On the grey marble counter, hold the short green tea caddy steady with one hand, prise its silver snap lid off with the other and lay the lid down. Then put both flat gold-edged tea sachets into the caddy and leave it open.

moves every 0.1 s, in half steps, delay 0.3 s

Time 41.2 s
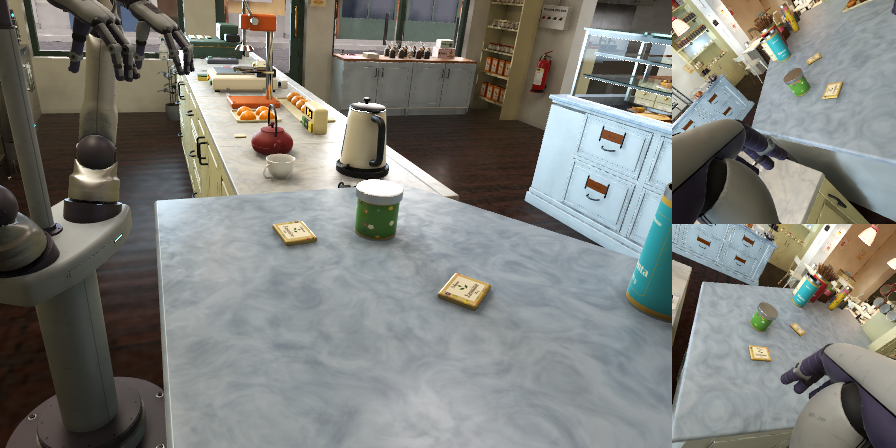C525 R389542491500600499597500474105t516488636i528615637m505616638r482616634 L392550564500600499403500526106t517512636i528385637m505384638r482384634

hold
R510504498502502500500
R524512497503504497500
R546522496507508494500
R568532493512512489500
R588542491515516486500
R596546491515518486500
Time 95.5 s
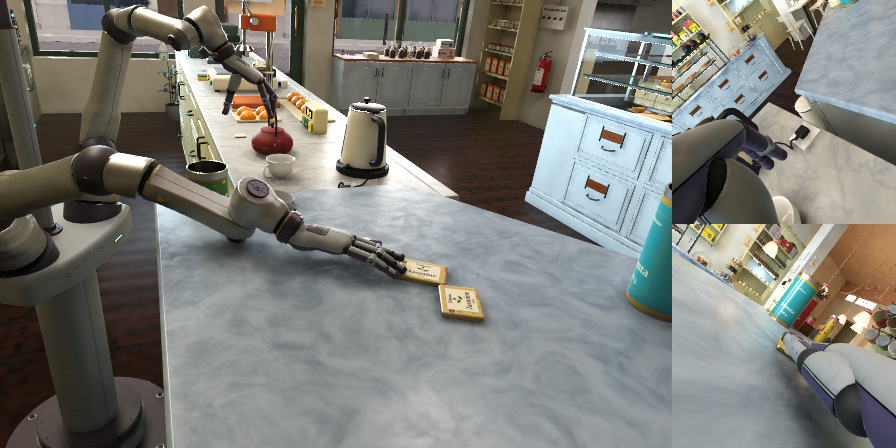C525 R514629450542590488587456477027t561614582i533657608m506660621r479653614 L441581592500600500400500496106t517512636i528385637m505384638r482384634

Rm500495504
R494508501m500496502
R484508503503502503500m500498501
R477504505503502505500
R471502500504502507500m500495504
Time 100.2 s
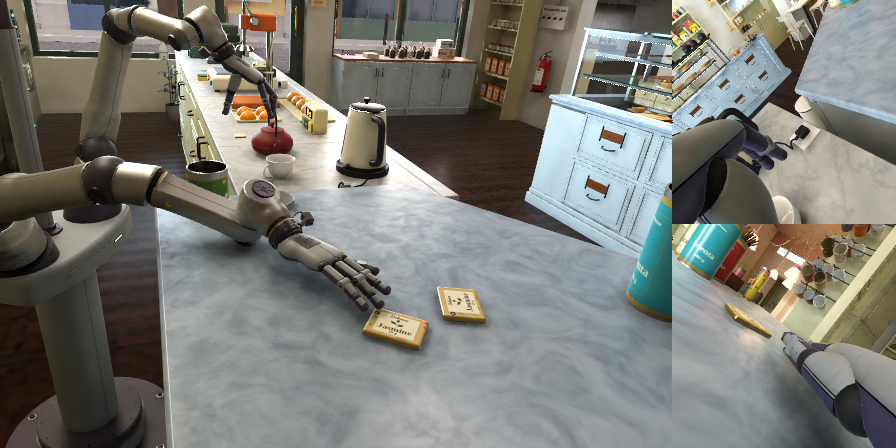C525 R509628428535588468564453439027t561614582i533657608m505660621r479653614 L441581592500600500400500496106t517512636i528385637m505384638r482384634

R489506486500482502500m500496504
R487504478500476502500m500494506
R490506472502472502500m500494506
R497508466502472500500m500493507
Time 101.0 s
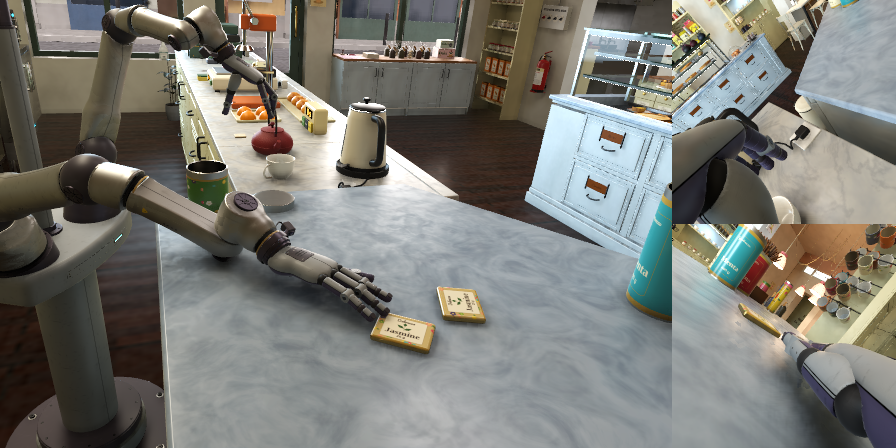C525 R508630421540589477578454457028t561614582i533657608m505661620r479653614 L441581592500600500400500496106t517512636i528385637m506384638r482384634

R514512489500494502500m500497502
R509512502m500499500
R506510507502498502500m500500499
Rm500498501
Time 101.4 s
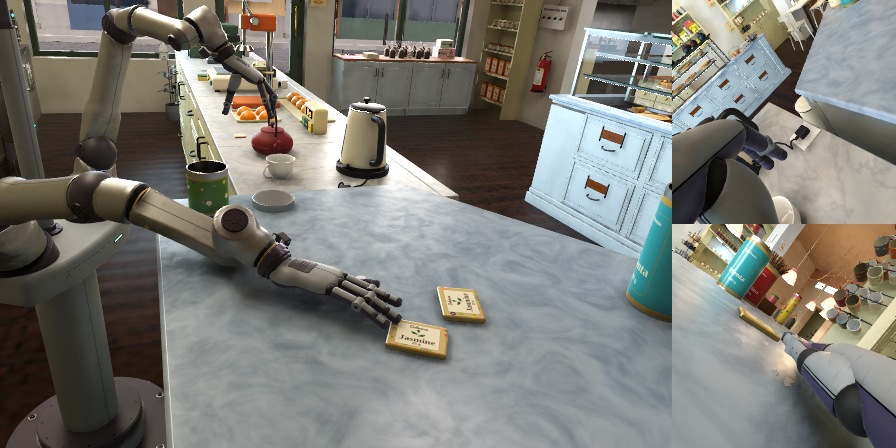C525 R511630416544587480579451464027t561614582i533657608m505660621r479653614 L441581592500600500400500496106t517512636i528385637m506384638r482384634

Rm500495504
Rm500492507
hold
Rm500494506
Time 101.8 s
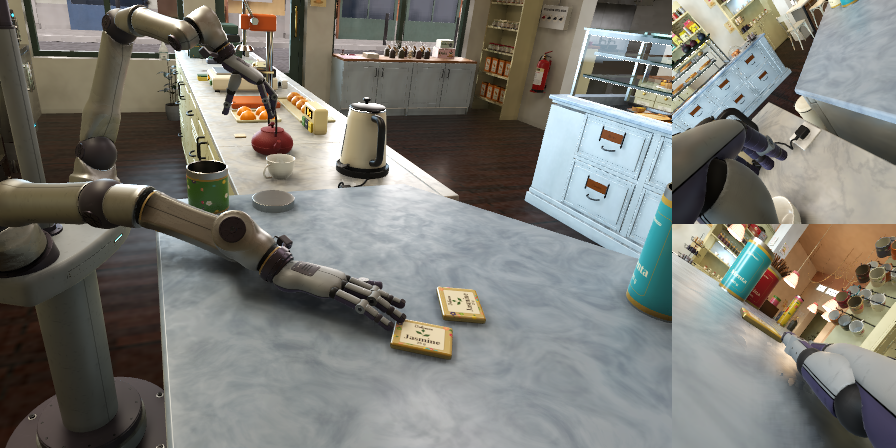C525 R512631417545587480579451464028t561614582i533657608m506662618r479653614 L441581592500600500400500496106t517512636i528385637m506384638r482384634

R495504507501500504500
R493504516501498506500
R492504520m500493506
R490502519m500492507
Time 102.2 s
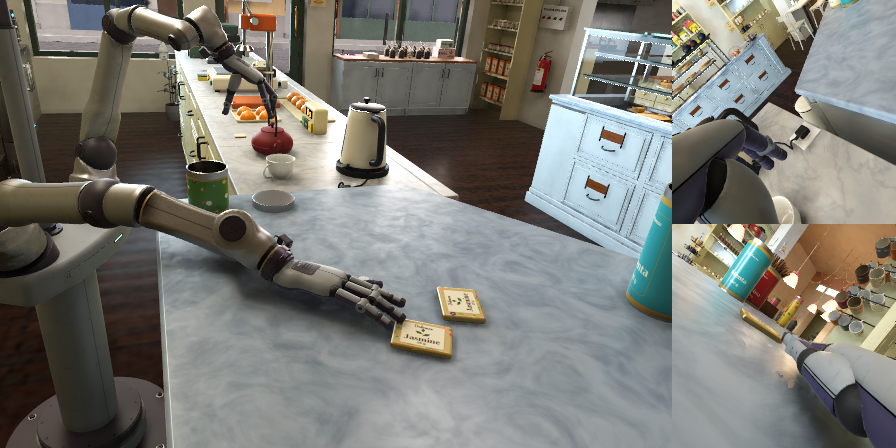C525 R512631417544587480580451464028t561614582i533657608m505661619r479653614 L441581592500600500400500496106t517512636i528385637m506384638r482384634

R492492508500500498500m500491508
R497486505498498492500m500490508
R506492519499496494500
R512498536500494498500m500500499
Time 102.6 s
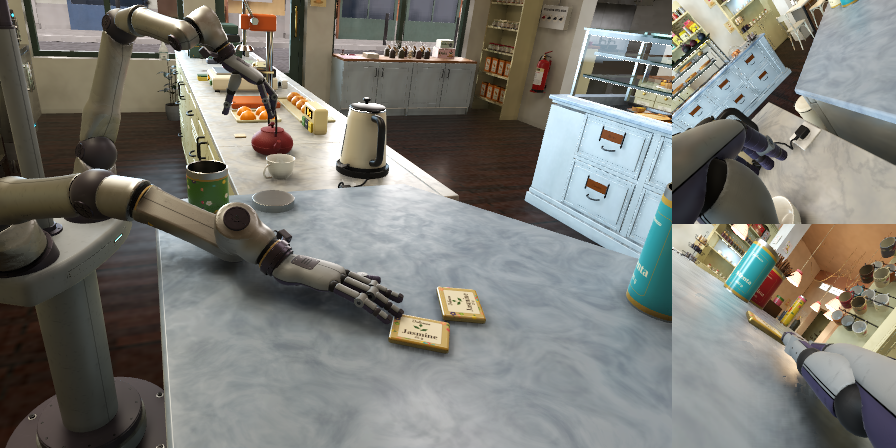C525 R511629420544588480580452465026t561614582i533657608m505658623r479653614 L441581592500600500400500496106t517512636i528385637m505384638r482384634

R511506532502494502500m500506494
R503514514504498507500m500508493
R498514498504500507500m500507494
R496510491m500504497
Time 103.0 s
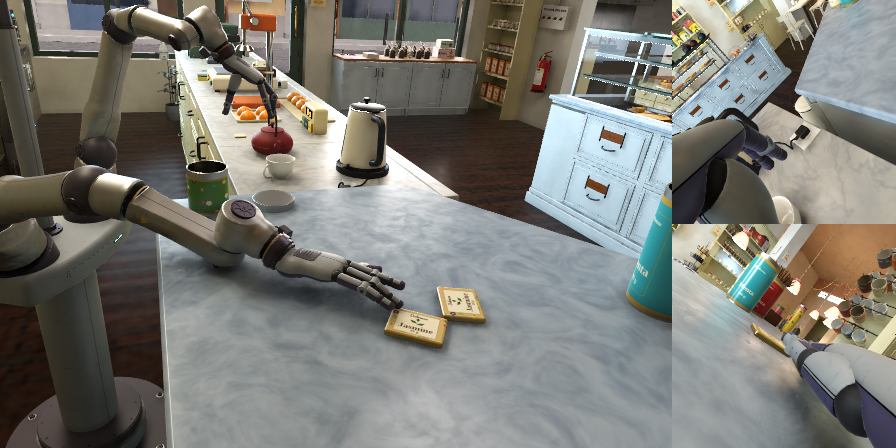C525 R513628425547586480580449468024t561614582i533657608m506653626r479653614 L441581592500600500400500496106t517512636i528385637m506384638r482384634

R491506477500504502500m500501500
R489504476m500497504
R486502474500504502500m500494506r500498502
R487502476500504502500m500490509r500498503
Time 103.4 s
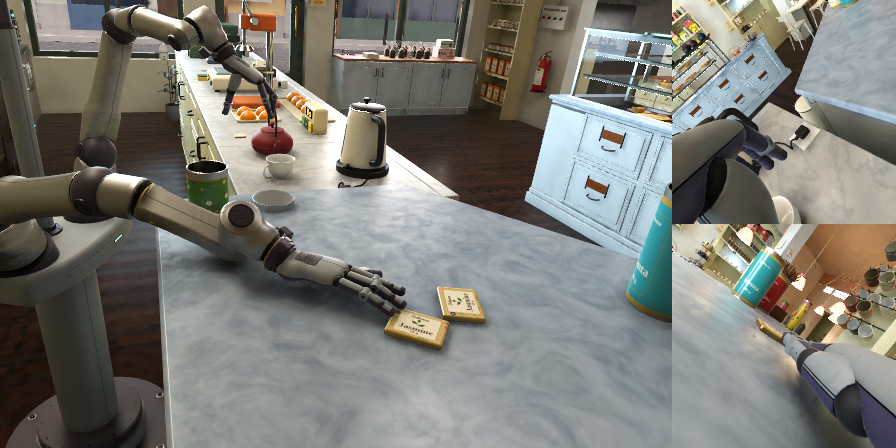C525 R512631423544588482581453466029t561614582i533657608m505663618r478654613 L441581592500600500400500496106t517512636i528385637m506384638r482384634

R487504478500504502500r500496504
R488504482502504502500m500492507
Rm500495504r500498502
R498504500m500498501r500500499
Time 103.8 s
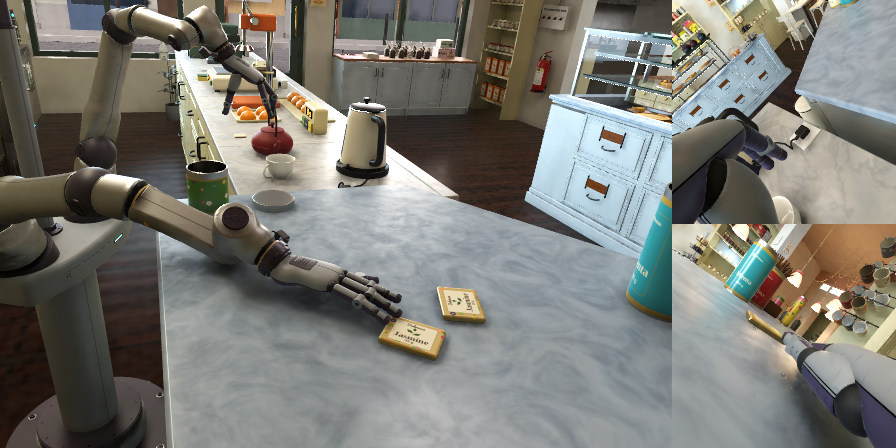C525 R510630418543588480581452465027t561614582i533657608m506661621r479652615 L441581592500600500400500496106t517512636i528385637m505384638r482384634

R500494500499502496500m500501499r500502497
R499490496496502493500m500502498r500504496
R492492483m500501498r500503498
R489498476500502498500m500499500r500501500
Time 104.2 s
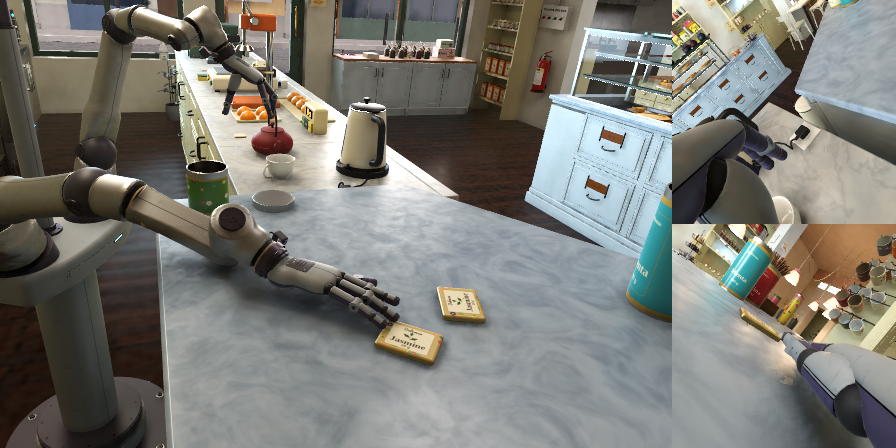C525 R510630417544588480580452464027t561614582i533657608m506659622r479651616 L441581592500600500400500496106t517512636i528385637m506384638r482384634

R491498479r500499501
hold
hold
Rr499507492
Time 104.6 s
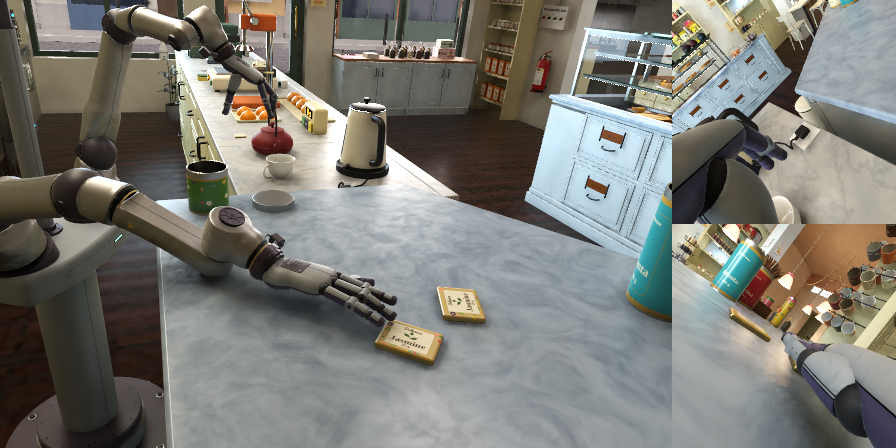C525 R508628413546586478578449463027t561614582i533657608m506660620r478654613 L441581592500600500400500496106t517512636i528385637m506384638r482384634

hold
hold
hold
hold
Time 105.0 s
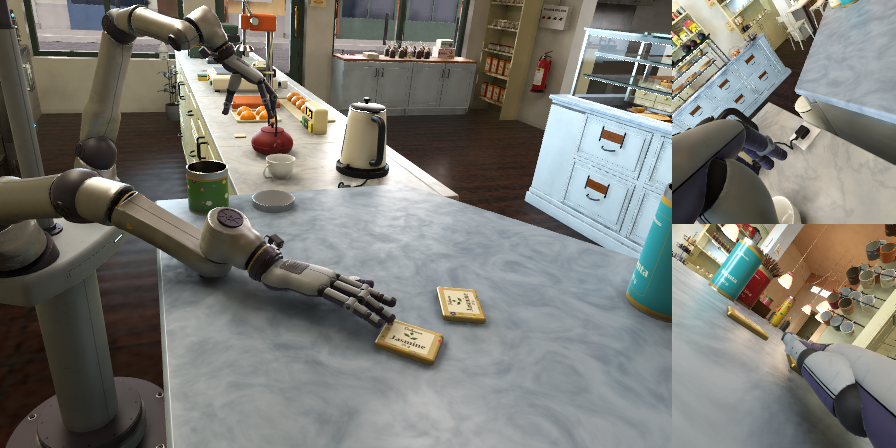C525 R508628413546586478578449463027t561614582i533657608m506659621r478659608 L441581592500600500400500496106t517512636i528385637m506384638r482384634

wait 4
R500504498502500502500
R499508496503502503500
R499512496501502506500
R496512501502500508500
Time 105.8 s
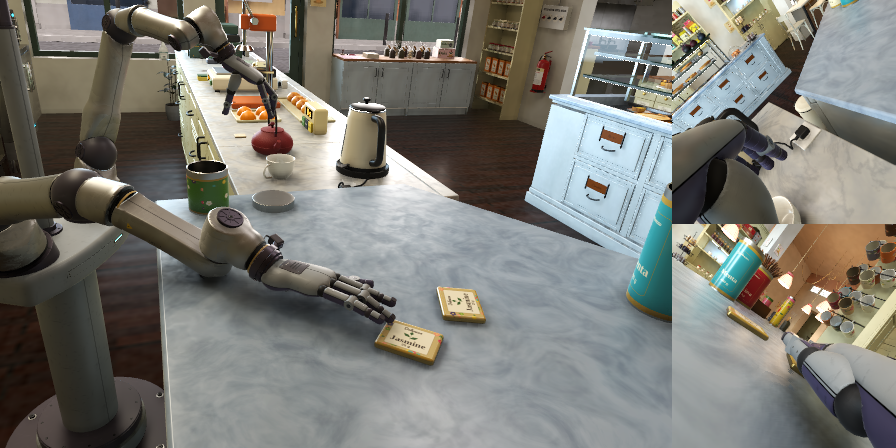C525 R508628413546586478578449463027t561614582i533657608m506659621r478660606 L441581592500600500400500496106t517512636i528385637m505384638r482384634

R491510514504498509500m500500501
R486504528504498507500m500497503
R483500536504496507500m500494506
R485500542504496507500m500491508
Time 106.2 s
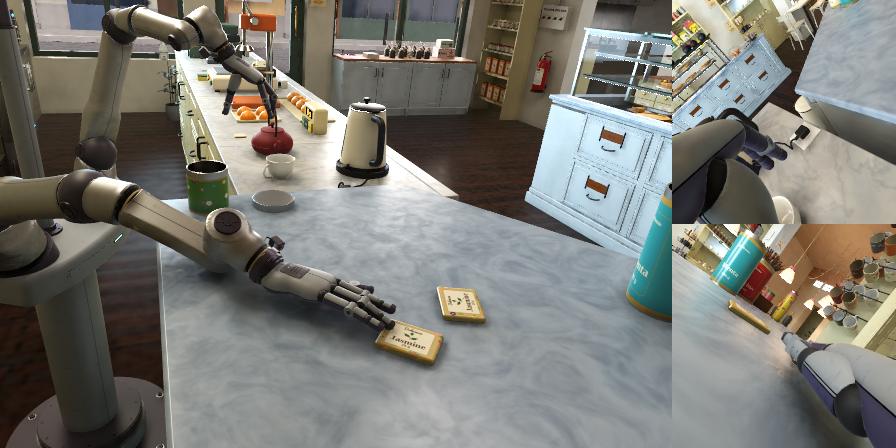C525 R507630412543588479579452462028t561614582i533657608m506661619r478660606 L441581592500600500400500496106t517512636i528385637m506384638r482384634

R494502548501494506500m500490509
R500504549501494504500m500489509
R503508542503494503500m500489509
R503506532502494502500m500490508
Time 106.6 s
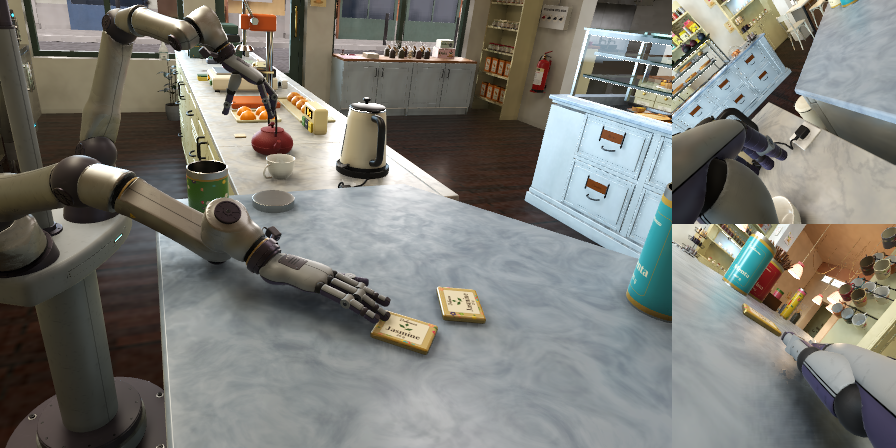C525 R505630419540590482582457463028t561614582i533657608m505663618r478660606 L441581592500600500400500496106t517512636i528385637m505384638r482384634

R501498516500496498500
R503492512499498494500m500492506
R510492527499496494500m500495503
R518496543499492496500m500502498
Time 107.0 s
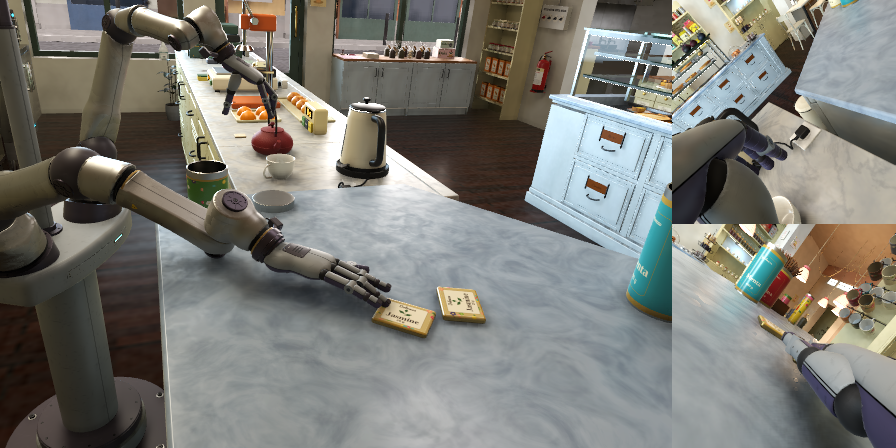C525 R506629427540590483583457466027t561614582i533657608m506659621r478660606 L441581592500600500400500496106t517512636i528385637m505384638r482384634

R517500541500492498500m500508493
R509502525500496500500m500507495
R503502514
hold
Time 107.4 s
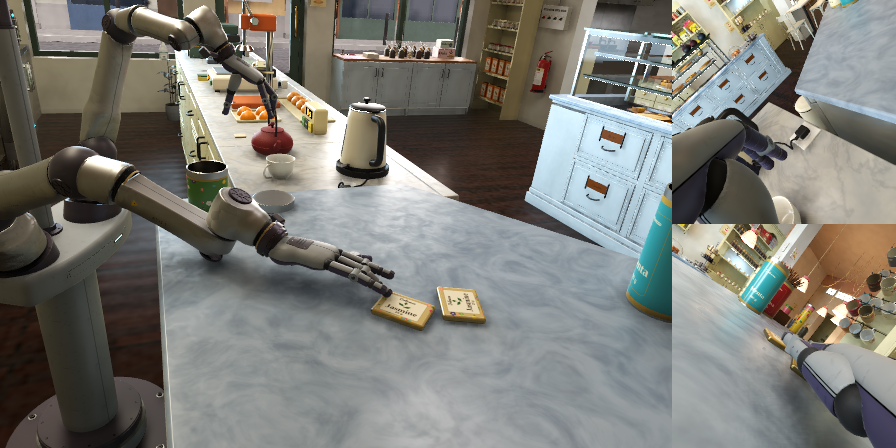C525 R509627433544588483583453469024t561614582i533657608m506653626r478660606 L441581592500600500400500496106t517512636i528385637m506384638r482384634

Rm500499500
hold
R500500500
R507502513500498502500
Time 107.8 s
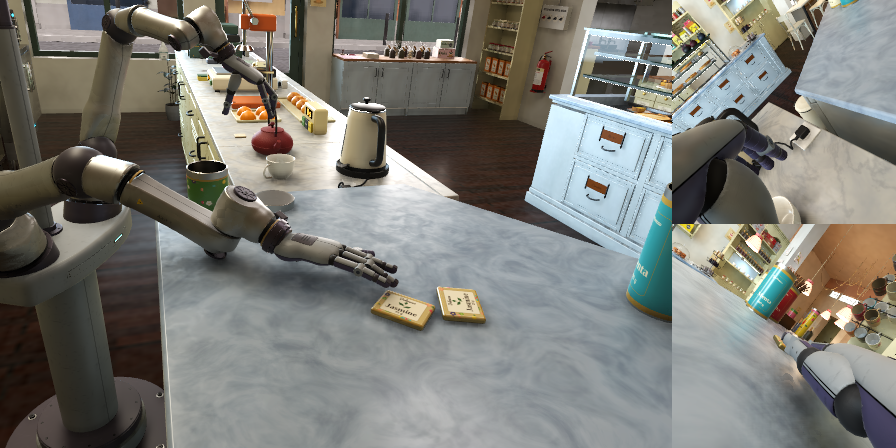C525 R510628437544588484583453471027t561614582i533657608m506660621r478660606 L441581592500600500400500496106t517512636i528385637m506384638r482384634

R511504524500496502500
R506510519501496504500
R498512502504500507500
R494510491504502507500
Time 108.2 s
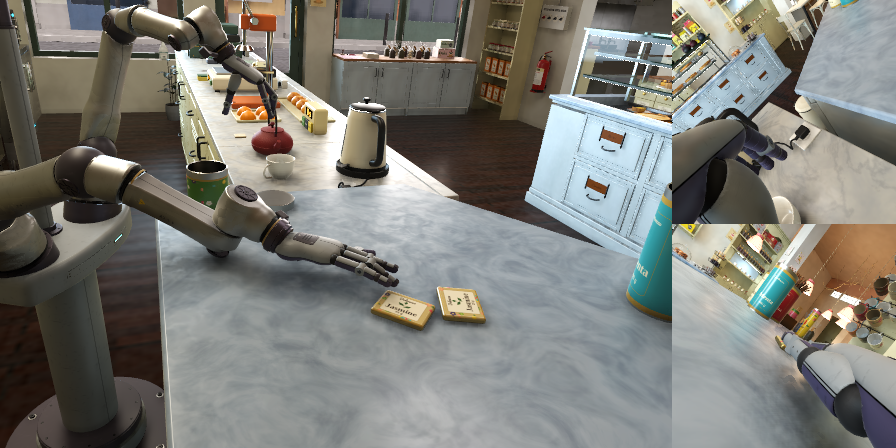C525 R511628439544589485584454471027t561614582i533657608m506659621r478660606 L441581592500600500400500496106t517512636i528385637m506384638r482384634

R490506482
R485502470498504502500
R485500468500506500500
R487498468500506500500
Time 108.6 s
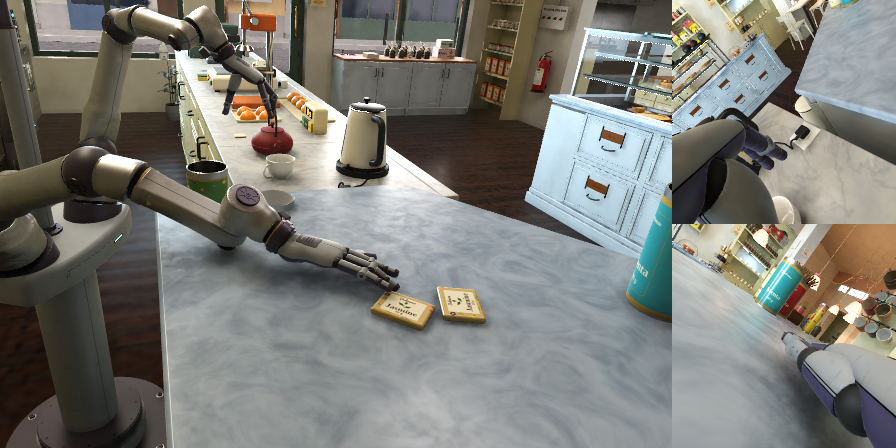C525 R510630439540591487586458471027t561614582i533657608m506659621r478660606 L441581592500600500400500496106t517512636i528385637m506384638r482384634

R488500466500506500500
R489500468
R489500470500504500500
R493500477500504500500
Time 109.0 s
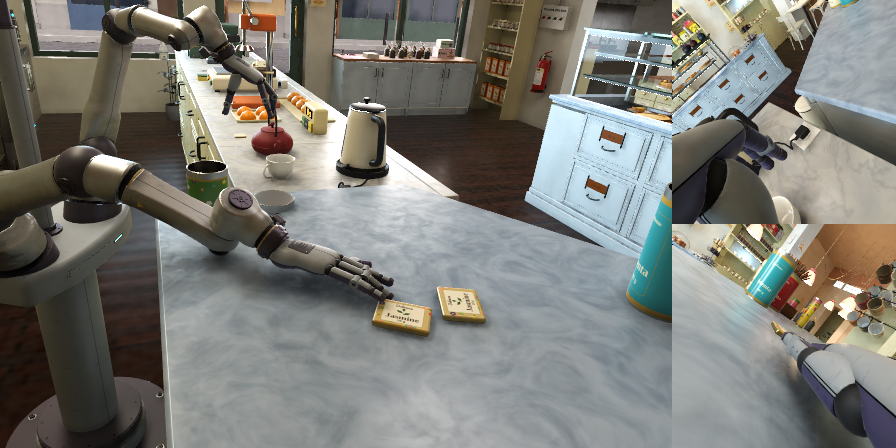C525 R507630432539591485585458468027t561614582i533657608m506659621r478660606 L441581592500600500400500496106t517512636i528385637m506384638r482384634

R496500482
R499498494
R502494502499500496500
R506484501496500491500
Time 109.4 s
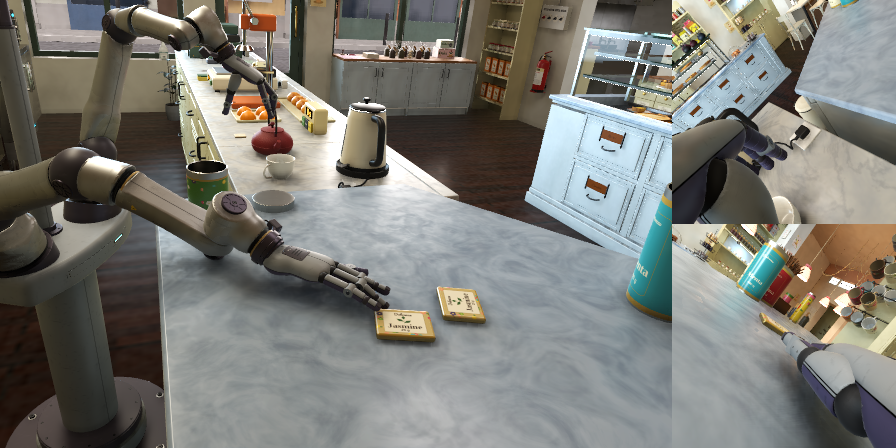C525 R505630426539591484584458465027t561614582i533657608m506659621r478660606 L441581592500600500400500496106t517512636i528385637m506384638r482384634

R503480493495502489500
R494488483
R487500470500504500500
R491504477
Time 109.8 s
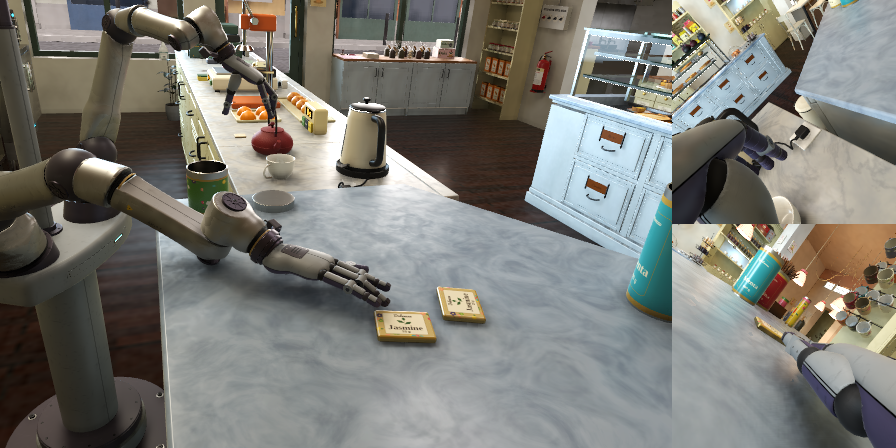C525 R506628425543589482582454466027t561614582i533657608m505659621r478660606 L441581592500600500400500496106t517512636i528385637m506384638r482384634

hold
hold
hold
R504504507500512502500
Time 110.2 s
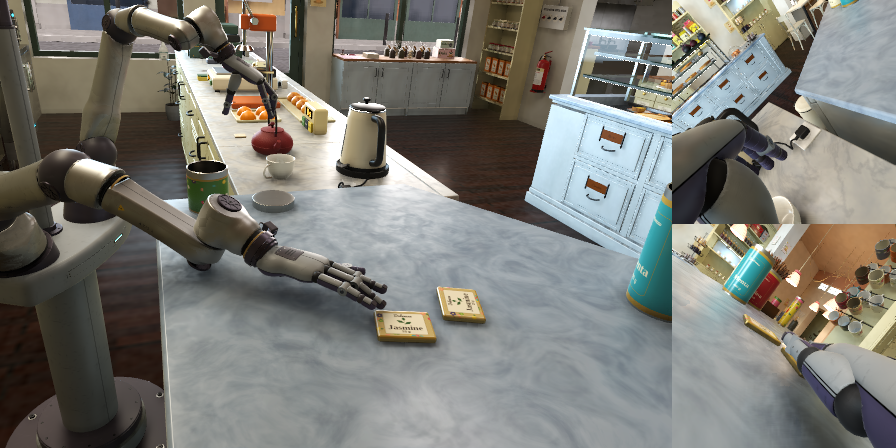C525 R504627421543588481580453464027t561614582i533657608m505659621r478660606 L441581592500600500400500496106t517512636i528385637m505384638r482384634

R505508511503522505500
R501514512504518509500
R497518505504508509500
R500516500503500505500m500500501
R505512495500496502500m500496505
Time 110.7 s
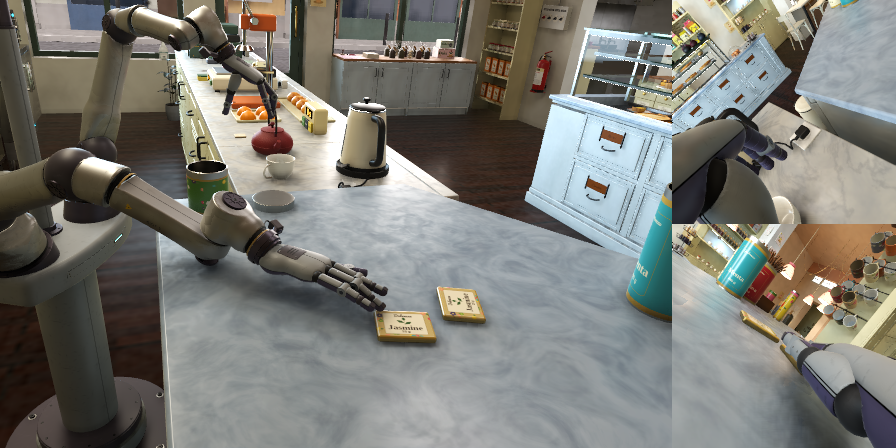C525 R505628422540589479578454457027t561614582i533657608m506659621r478660606 L441581592500600500400500496106t517512636i528385637m506384638r482384634

R507510486500494500500m500496505
R510510481500492500500m500493507
R514514481500490500500m500489509
R517514482500490498500m500490509
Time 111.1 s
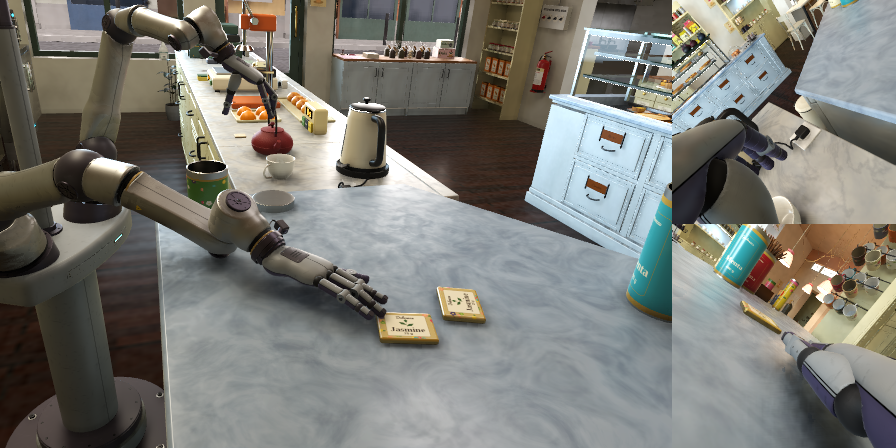C525 R505630422537590479579457455029t561614582i533657608m506664617r478660606 L441581592500600500400500496106t517512636i528385637m505384638r482384634

R515514484498494498500m500490509
R514514487498496498500m500490509
R509514494m500492507
R504516501502498502500m500495504
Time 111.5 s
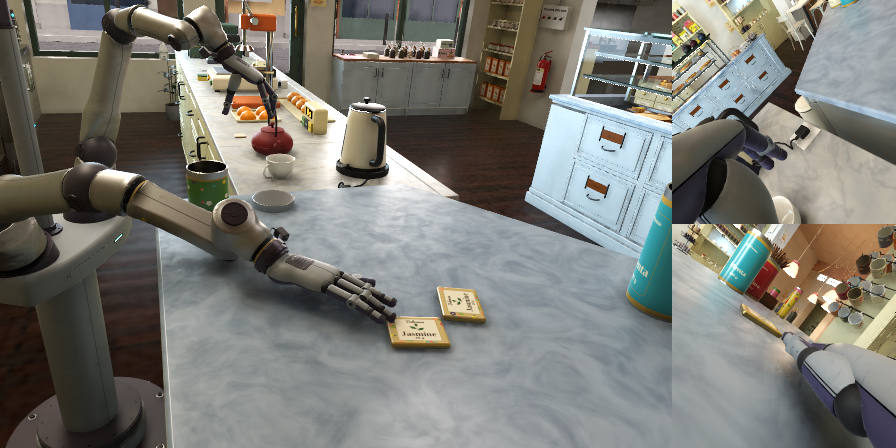C525 R509630417542589480580454462028t561614582i533657608m506662620r478660606 L441581592500600500400500496106t517512636i528385637m505384638r482384634

R501516506503498503500m500498501
Rm500500499
hold
Rm500496504
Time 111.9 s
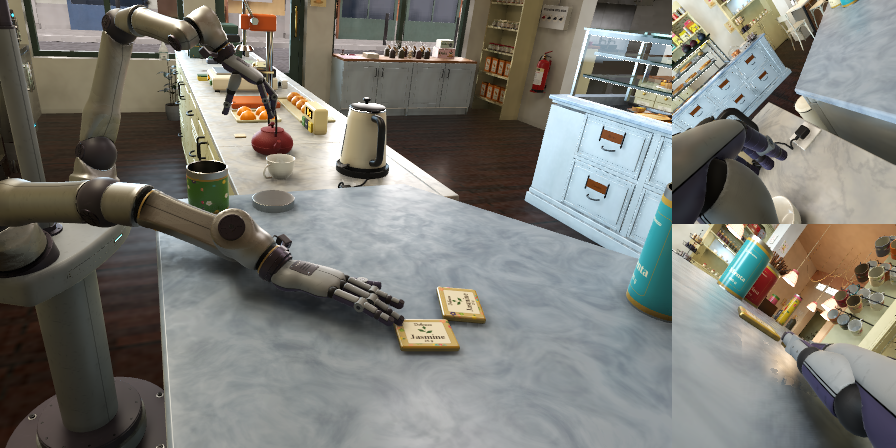C525 R511631416544587480579451464028t561614582i533657608m506661620r478660606 L441581592500600500400500496106t517512636i528385637m505384638r482384634

Rm500491508
Rm500489510
R499506506
R500506508m500489509
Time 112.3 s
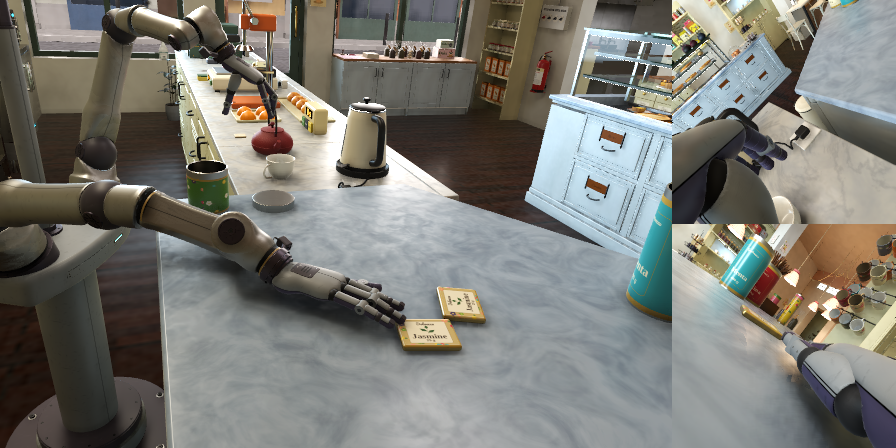C525 R511632416544588480580452464029t561614582i533657608m506665616r478660606 L441581592500600500400500496106t517512636i528385637m506384638r482384634

R496506511501500506500m500489509
R490506521502498508500m500489509
R486506528504496507500m500489509
R483508526503496505500
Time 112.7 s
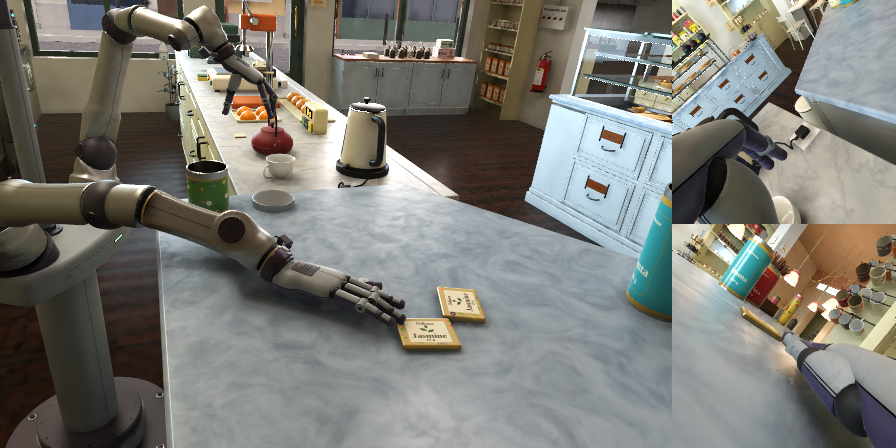C525 R512631417544588480580452464028t561614582i533657608m505662618r478660606 L441581592500600500400500496106t517512636i528385637m505384638r482384634

R497512515m500489509
R513514501500498500500m500489509
R517518502500498500500m500489509
R507518503
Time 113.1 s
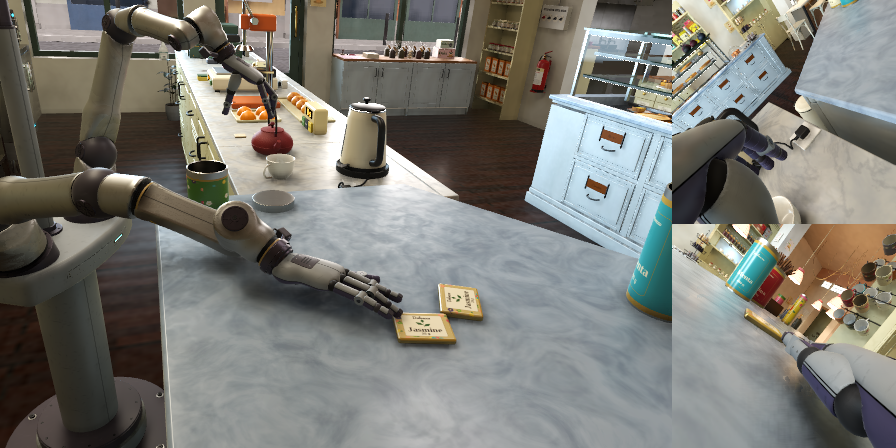C525 R510630421542589481581454465027t561614582i533657608m506661620r478660606 L441581592500600500400500496106t517512636i528385637m506384638r482384634

R500516510m500490507
R492512520504498507500m500491506
R487510534504496509500m500492506
R484510540504494509500
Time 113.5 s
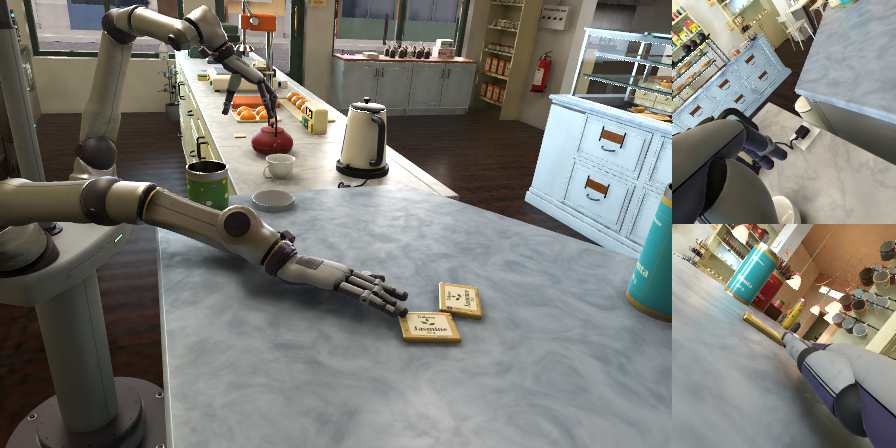C525 R513630421545587481580451466027t561614582i533657608m506659621r478660606 L441581592500600500400500496106t517512636i528385637m506384638r482384634

R490512531m500492507
R505514511500498502500m500492507
R516516497500500500500
R514518499500498500500
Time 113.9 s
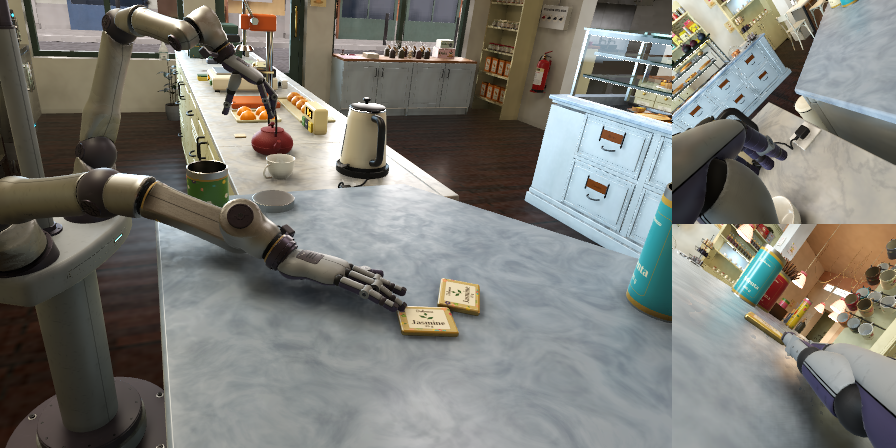C525 R512630426543589483582454467027t561614582i533657608m506660620r478660606 L441581592500600500400500496106t517512636i528385637m505384638r482384634

R503516505m500492507
Rm500491507
Rm500490508
hold
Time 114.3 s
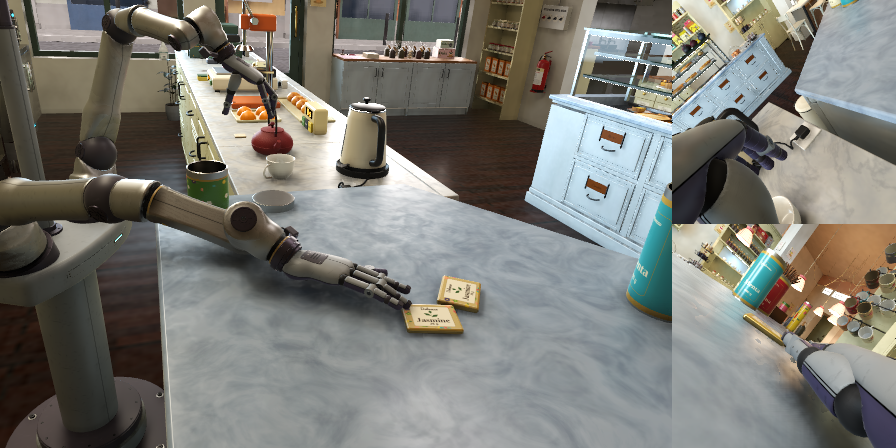C525 R515631426545587482581451467027t561614582i533657608m506660620r478660606 L441581592500600500400500496106t517512636i528385637m506384638r482384634

R492510502m500489508
R487508505502500508500
R479508515504498509500m500489508
R475508526504498509500
R475508534504496509500m500491508
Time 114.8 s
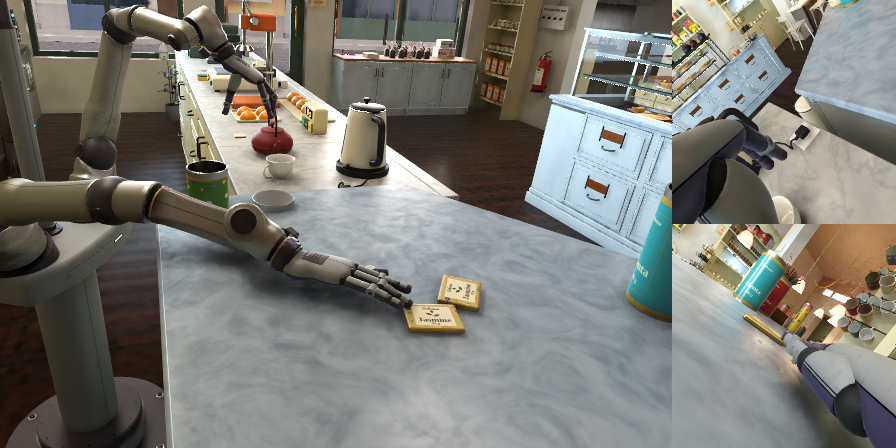C525 R516631426545587482581451468027t561614582i533657608m505660621r478660606 L441581592500600500400500496106t517512636i528385637m506384638r482384634

R477510544504494507500m500492507
R474510538504496509500
R462508525504498509500
R454504514505498511500m500490508
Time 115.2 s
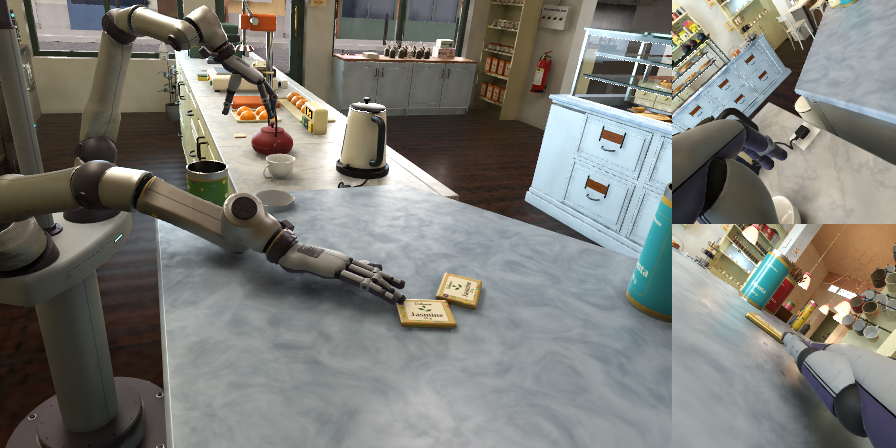C525 R512629431542589484584455469027t561614582i533657608m505660621r478660606 L441581592500600500400500496106t517512636i528385637m505384638r482384634

R447502510506500511500m500491507
R450502517
R460502523504498507500m500492506
R477504536503494505500
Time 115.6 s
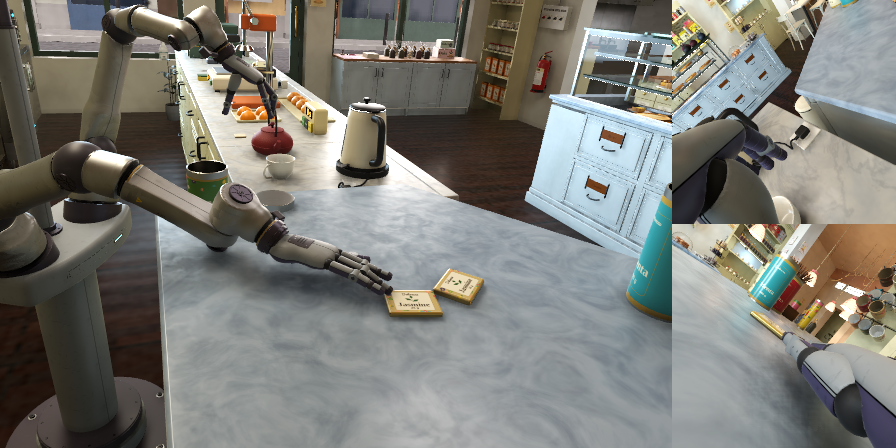C525 R505628436538591486586459469027t561614582i533657608m506660621r478660606 L441581592500600500400500496106t517512636i528385637m506384638r482384634

R494504546503494505500
R505506552501492504500m500496503
R515510558500490502500m500498502
R520510553500490502500m500500501
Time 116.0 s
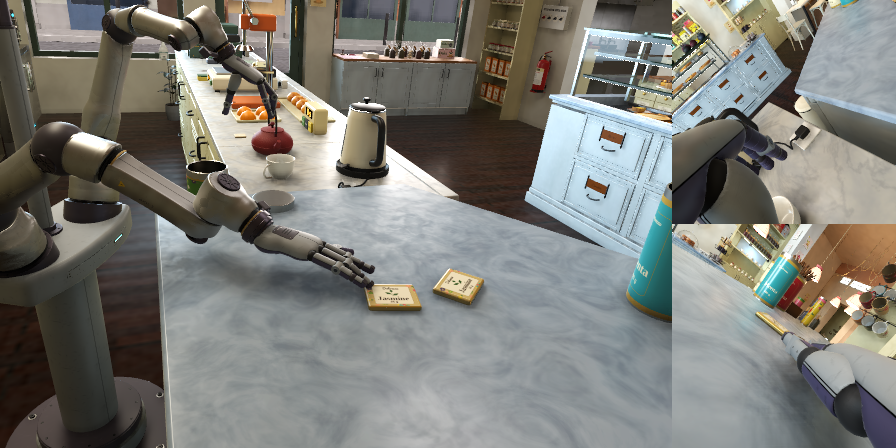C525 R498627441536592487587462470026t561614582i533657608m505658622r478660606 L441581592500600500400500496106t517512636i528385637m506384638r482384634

R524510554500490500500m500501500
R523508548500492500500m500500499
R521506540502494500500
R515504530502496500500m500500499
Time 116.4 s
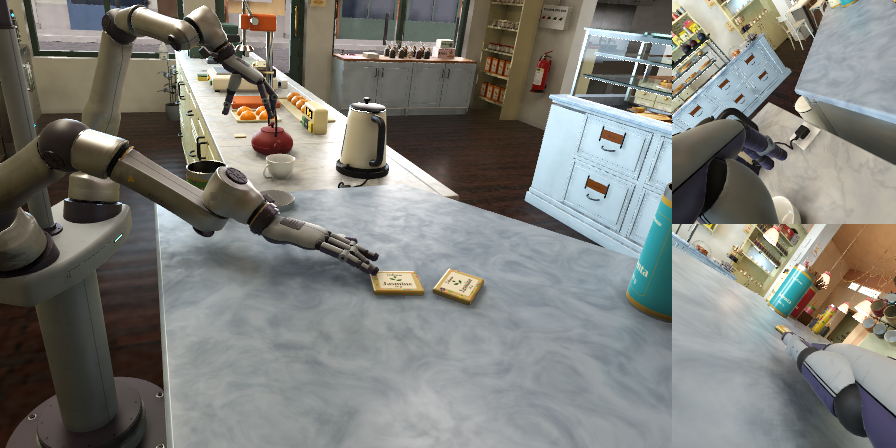C525 R503627453537592489589462475027t561614582i533657608m506660621r478660606 L441581592500600500400500496106t517512636i528385637m505384638r482384634

R507504513500498500500m500497502
Rm500495505
Rm500494506
Rm500496505
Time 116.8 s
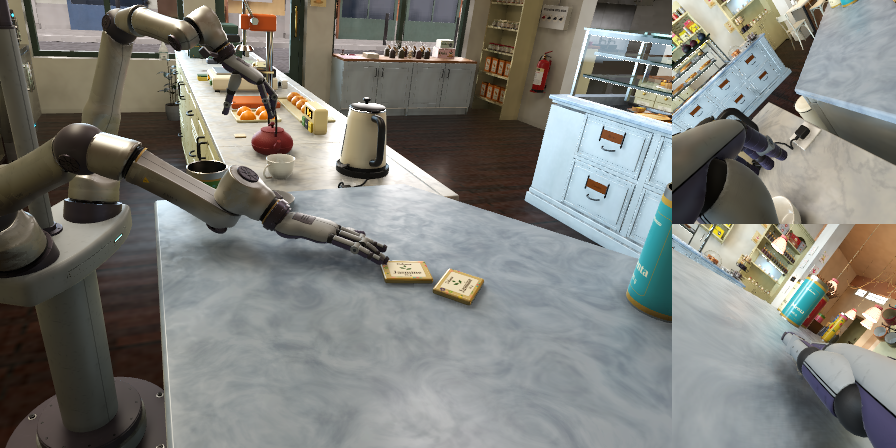C525 R506628459538592491589461478028t561614582i533657608m506662619r478660606 L441581592500600500400500496106t517512636i528385637m506384638r482384634

R500498500500500498500m500495505
R502490500498500492500m500494506
R504486489498500490500
R506488472498502492500m500499500
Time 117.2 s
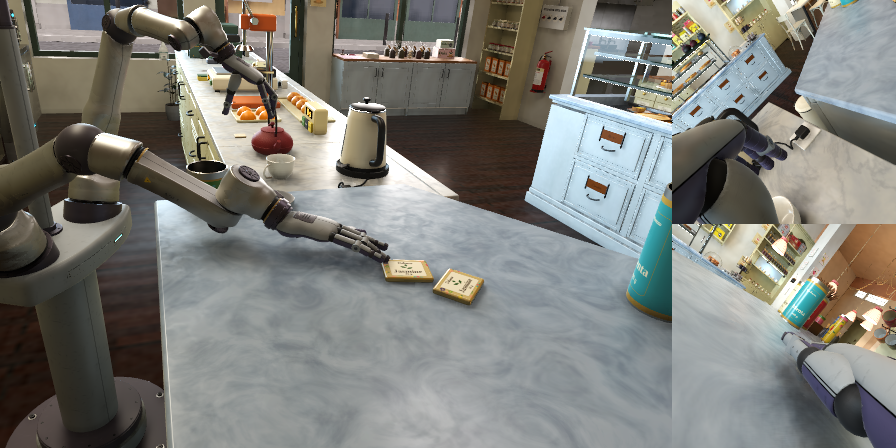C525 R507628460539592491589460478027t561614582i533657608m506660621r478660606 L441581592500600500400500496106t517512636i528385637m506384638r482384634

R510494451503506493500m500503496
R516502431508510492500m500504496
R515510429511510494500m500504497
R509516449512506499500
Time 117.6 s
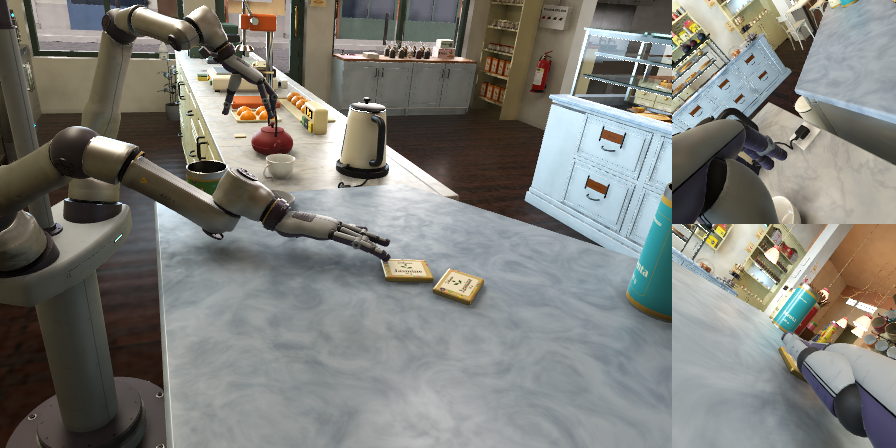C525 R509625454545589489586454477025t561614582i533657608m505656624r478660606 L441581592500600500400500496106t517512636i528385637m506384638r482384634

R504514471509504504500
R502514491506502507500
R500512510501498506500
R499506523499496504500
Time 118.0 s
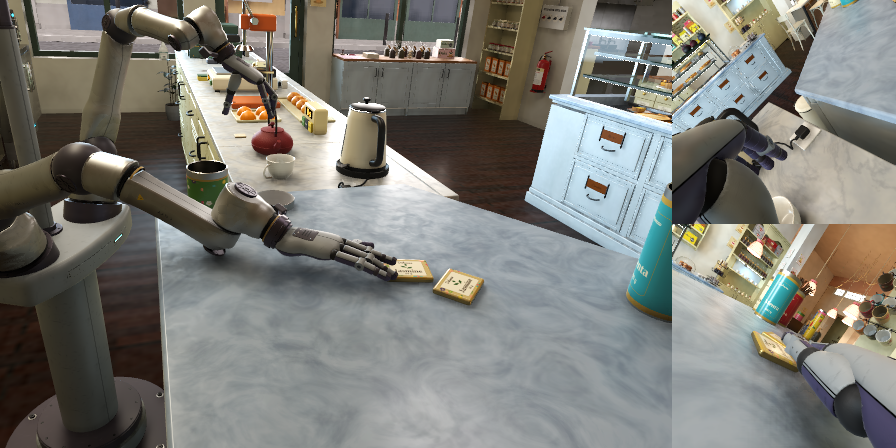C525 R511628443545589494584456469027t561614582i533657608m505660621r478660606 L441581592500600500400500496106t517512636i528385637m506384638r482384634

R495500526501496504500
R494498530
R495500532500496502500
R497498535500494502500
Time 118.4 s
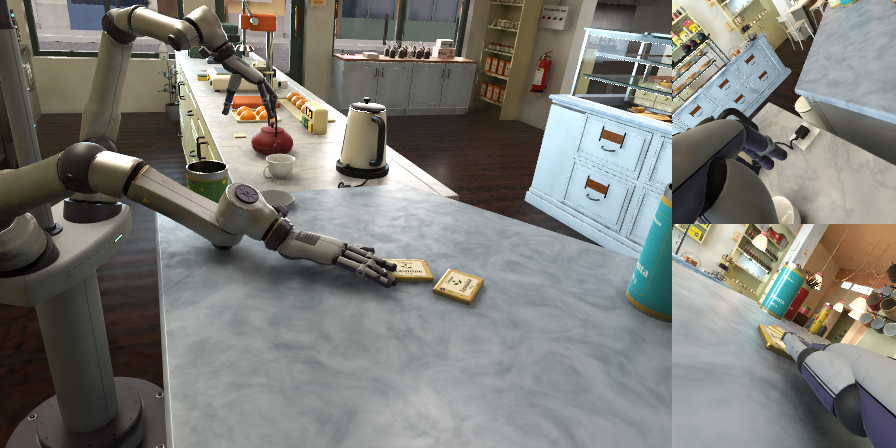C525 R510630446542591495586459470027t561614582i533657608m506660621r478660606 L441581592500600500400500496106t517512636i528385637m505384638r482384634

R502498536500494502500
R505500534
R504500530500496500500
R503500524500496500500
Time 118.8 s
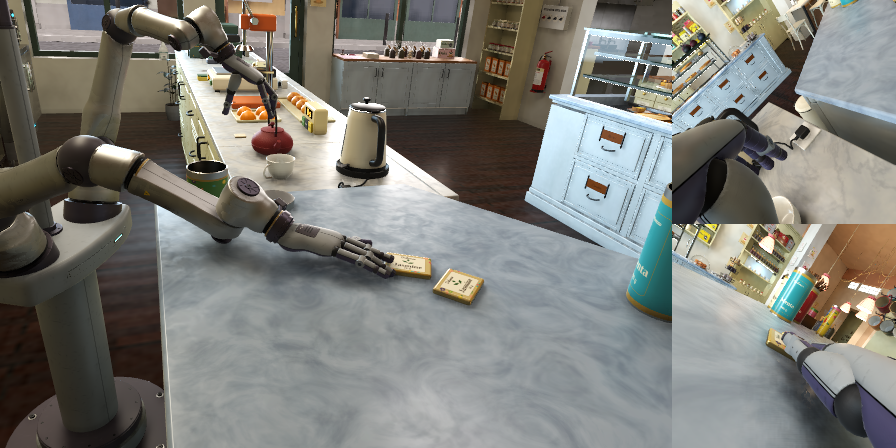C525 R510629453541591497587460472027t561614582i533657608m506660621r478660606 L441581592500600500400500496106t517512636i528385637m506384638r482384634

R501498514
R500498502500500498500
R501490494495500495500
R503484493490500492500
